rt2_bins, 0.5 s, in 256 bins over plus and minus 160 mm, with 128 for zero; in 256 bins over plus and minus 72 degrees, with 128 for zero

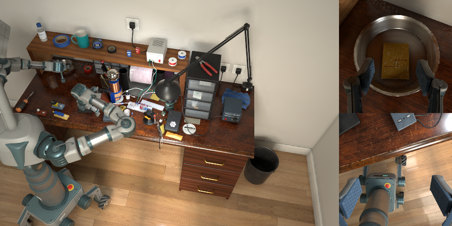R 401 -113 187, 18 2 -98, 7 -100 0, 96. L 690 393 66, 55 48 -68, 66 -75 0, 62. Base. Camera -342 -1014 1560, 55 28 -78, 49 -87 3

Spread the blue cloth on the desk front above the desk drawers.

0 128 128 128 128 128 128 0 76 84 160 127 130 127 82 128 128 128
